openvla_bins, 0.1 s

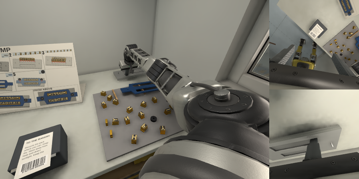R -55 -110 829, -19 49 85, -91 23 -34, 0. L -271 -88 128, 0 82 58, 58 -47 67, 110. Base. Head -55 35. Camera 1278, 0 -82 -58

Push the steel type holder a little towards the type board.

128 129 128 128 128 128 0 128 128 128 128 128 128 255 128 128 128 128 128
